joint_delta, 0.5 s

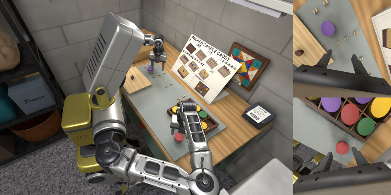R joints 95 36 -91 116 -85 90 16, 373 -101 86, 0 0 -100, 89 -45 0, 62. L joints 119 77 -115 102 -83 92 -93, 400 411 109, 1 0 -100, 89 -45 1, 62. Torso joints 357. Base. Camera 117 -467 818, 15 65 -74, 97 -23 -1

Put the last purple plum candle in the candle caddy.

L482601509449446513359500 B500500500
